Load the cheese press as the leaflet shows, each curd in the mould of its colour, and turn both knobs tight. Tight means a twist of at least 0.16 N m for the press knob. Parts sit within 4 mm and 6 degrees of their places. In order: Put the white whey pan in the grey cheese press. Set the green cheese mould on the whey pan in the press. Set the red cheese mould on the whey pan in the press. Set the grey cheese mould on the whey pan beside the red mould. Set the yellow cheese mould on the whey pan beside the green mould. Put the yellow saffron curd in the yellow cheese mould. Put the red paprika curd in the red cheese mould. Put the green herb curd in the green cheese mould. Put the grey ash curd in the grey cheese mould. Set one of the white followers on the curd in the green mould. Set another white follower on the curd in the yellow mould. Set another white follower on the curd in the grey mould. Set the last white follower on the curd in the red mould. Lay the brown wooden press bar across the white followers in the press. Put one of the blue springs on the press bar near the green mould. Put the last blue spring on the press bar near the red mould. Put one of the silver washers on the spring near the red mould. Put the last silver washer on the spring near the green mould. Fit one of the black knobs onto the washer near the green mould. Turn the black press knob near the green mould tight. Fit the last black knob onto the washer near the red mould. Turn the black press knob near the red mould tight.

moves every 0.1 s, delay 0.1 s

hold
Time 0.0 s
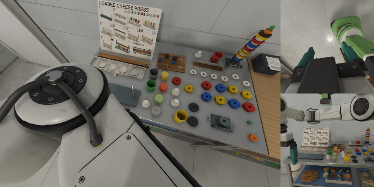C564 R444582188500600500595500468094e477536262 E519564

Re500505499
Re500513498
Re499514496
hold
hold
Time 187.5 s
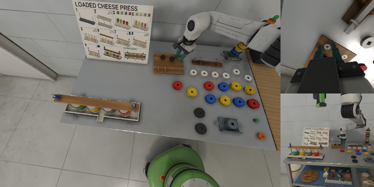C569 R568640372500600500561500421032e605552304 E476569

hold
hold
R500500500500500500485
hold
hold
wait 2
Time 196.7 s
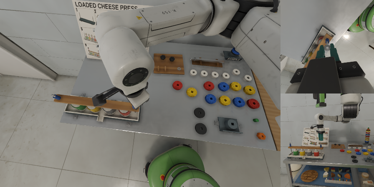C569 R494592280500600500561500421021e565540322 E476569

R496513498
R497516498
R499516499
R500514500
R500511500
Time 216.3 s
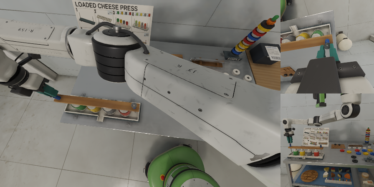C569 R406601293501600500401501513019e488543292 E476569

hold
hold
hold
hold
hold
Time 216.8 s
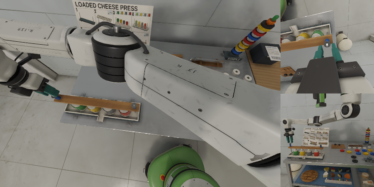C569 R406601293501600500401501513031e488543292 E476569

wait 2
R501494501500499500500
R504489505500497500515
R513490517500491500500
R523497529500485500500
R528503535500482500500
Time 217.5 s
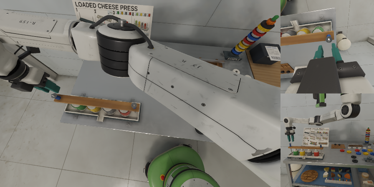C569 R409598298501600500400501504031e490542295 E476569

R526505532500483500500
R518504523500488500500
R512503514500492500500
R514504515500490500500
R522506522500487500500
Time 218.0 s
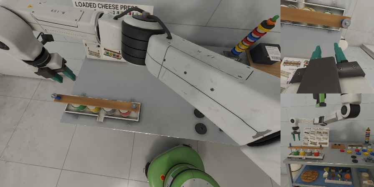C569 R420600311500600500403500478046e503544305 E476569

R533507530500482500500
R541507533500478500500
R546507534500476500500
R548507532500475500500
R550506529500475500500e547510515
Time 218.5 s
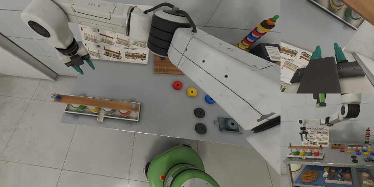C569 R439604326500600501416500446046e518547313 E476569

R551506528500476500500
R551505527500476499500
R552505526500476499500
R552504525500476500500
R553504525499476500500
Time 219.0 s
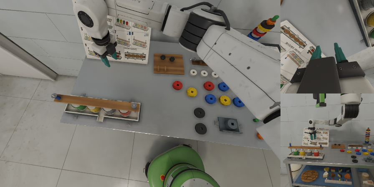C569 R466607340500600501447501415046e544550319 E476569

R553504524499475499500
R553504523500475499500
R553504523500475500500e543501496
R553504523500476500500
R553504523500476500500
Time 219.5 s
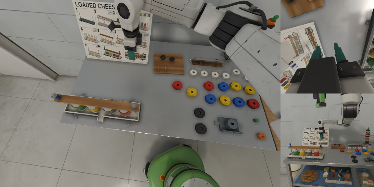C569 R494609352499600500488500401046e567550319 E476569

R553503523500475500500
R553504523500475500500
R553505523500476499500
R551509523500476499500
R549513522500476500500e522504490
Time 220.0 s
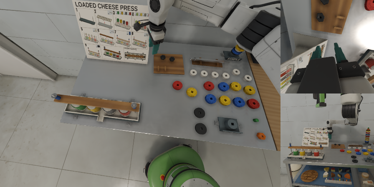C569 R521612364500600500532500405046e586547315 E476569

R543522518500477500500
R535529515500480500500
R522529509500486500500
R510523504500493500500
R503513501
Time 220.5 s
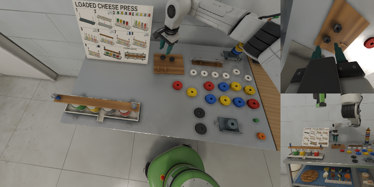C569 R539624372499600500561500421046e593551311 E476569

hold
R500500500
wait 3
R500504500500499500500
R500510500
R500518500500498500500
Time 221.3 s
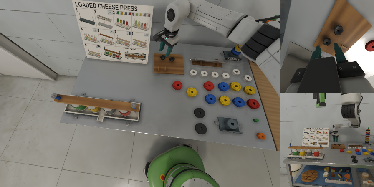C569 R539627372499600500562500422046e593553311 E476569

R499523500
R499522500500498499500
R500516500500499499476
R501509501501500500500
R500505500
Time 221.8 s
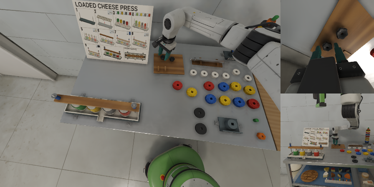C569 R539637372500600499564499423046e589557310 E476569

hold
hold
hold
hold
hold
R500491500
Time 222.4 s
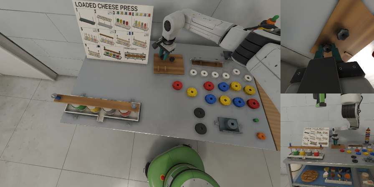C569 R539638372500600500564500423030e589558310 E476569

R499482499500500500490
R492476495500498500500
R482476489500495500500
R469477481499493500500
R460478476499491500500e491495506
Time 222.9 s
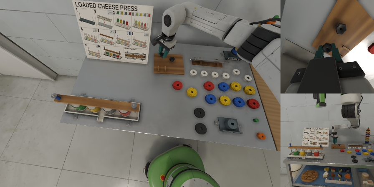C569 R536630370500600500566500425030e591554311 E476569

R455480472500490500500
R453482471500490500500
R453483472500489500500
R453483472500489500500
R453483472500490500500
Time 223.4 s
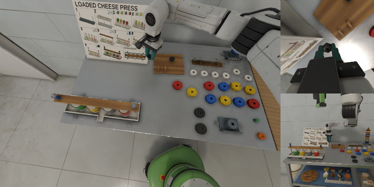C569 R513620357500600500578500438029e584550315 E476569

R453483471499490500500e470496508
R454483471499490500500
R454483472500490501500
R453484472500490500500
R453483472500489500500
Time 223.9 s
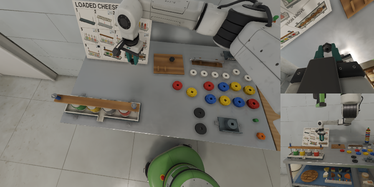C569 R486611341500600500589500455029e564546321 E476569

R453483471500489500500
R454483472500490501500e459494501
R453484472500490501500e457493499
R453484472500490500500e455493496
R453483471500490500500
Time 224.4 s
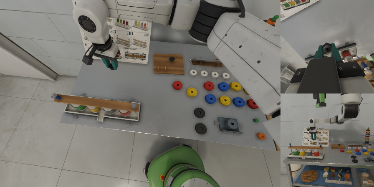C569 R464603327500600500596500471029e546543322 E476569

R454483471500490500500
R454483472500489501500
R453483472500489501500
R453483472500490500500
R453483471500490500500
